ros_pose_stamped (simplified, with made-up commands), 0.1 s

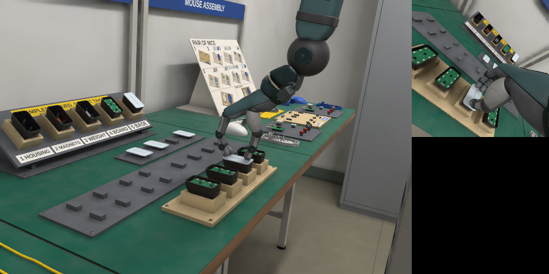R 76 -455 67, 0 1 -100, 0 -100 -1, 29, tips 15 25 124, 23 69 125, 6 68 125. Base. Camera 781 -169 310, -86 -44 -28, -48 88 8
pose: {position: {x: 0.0755, y: -0.4550, z: 0.0670}, orientation: {x: -1.000, y: -0.001, z: 0.000, w: 0.005}}
gripper: {position: 0.0287}
thumb: {thumb_x: 0.0150, thumb_y: 0.0249, thumb_z: 0.1241}
index: {index_x: 0.0234, index_y: 0.0691, index_z: 0.1248}
middle: {middle_x: 0.0064, middle_y: 0.0680, middle_z: 0.1247}
base: {forward: 0.0000, left: 0.0000, turn_left: 0.000}

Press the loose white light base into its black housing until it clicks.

pose: {position: {x: 0.0745, y: -0.4606, z: 0.0779}, orientation: {x: -1.000, y: -0.001, z: 0.002, w: 0.002}}
gripper: {position: 0.0375}
thumb: {thumb_x: 0.0150, thumb_y: 0.0173, thumb_z: 0.1246}
index: {index_x: 0.0234, index_y: 0.0772, index_z: 0.1259}
middle: {middle_x: 0.0065, middle_y: 0.0775, middle_z: 0.1257}
base: {forward: -0.0001, left: 0.0000, turn_left: 0.000}
